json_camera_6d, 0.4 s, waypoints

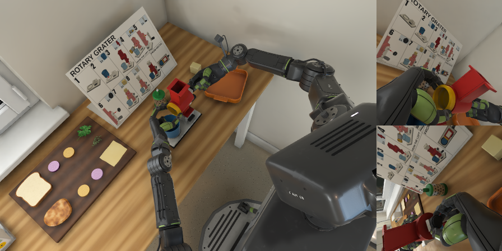R 19 -147 1054, -60 72 -34, -53 -4 85, 20, tips 15 28 124, 24 64 125, 6 62 125, -10 43 56, -22 42 51. L -61 -54 1007, 60 -63 50, 80 50 -32, 51, tips 16 -12 124, 24 -77 125, 6 -77 125, -10 -43 56, -22 -42 51. Base. Camera 1003, -6 -46 -88
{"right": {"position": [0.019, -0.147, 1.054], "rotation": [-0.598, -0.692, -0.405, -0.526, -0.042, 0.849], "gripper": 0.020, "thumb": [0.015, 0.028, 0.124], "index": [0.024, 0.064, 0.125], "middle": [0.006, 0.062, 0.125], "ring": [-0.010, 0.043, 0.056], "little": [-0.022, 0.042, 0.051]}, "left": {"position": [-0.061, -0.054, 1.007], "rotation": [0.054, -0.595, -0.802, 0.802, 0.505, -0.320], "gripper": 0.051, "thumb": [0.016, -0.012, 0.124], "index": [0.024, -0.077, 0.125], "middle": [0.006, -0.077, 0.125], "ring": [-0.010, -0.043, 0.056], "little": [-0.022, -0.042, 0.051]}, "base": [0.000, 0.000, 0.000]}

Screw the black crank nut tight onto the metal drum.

{"right": {"position": [0.017, -0.146, 1.051], "rotation": [-0.309, -0.607, -0.732, -0.742, -0.328, 0.585], "gripper": 0.030, "thumb": [0.015, 0.022, 0.124], "index": [0.024, 0.071, 0.126], "middle": [0.006, 0.069, 0.125], "ring": [-0.010, 0.043, 0.056], "little": [-0.021, 0.041, 0.052]}, "left": {"position": [-0.059, -0.055, 1.010], "rotation": [0.064, -0.593, -0.802, 0.801, 0.511, -0.314], "gripper": 0.036, "thumb": [0.017, -0.056, 0.111], "index": [0.022, -0.055, 0.120], "middle": [0.005, -0.056, 0.118], "ring": [-0.010, -0.043, 0.056], "little": [-0.021, -0.040, 0.053]}, "base": [0.000, 0.000, 0.000]}
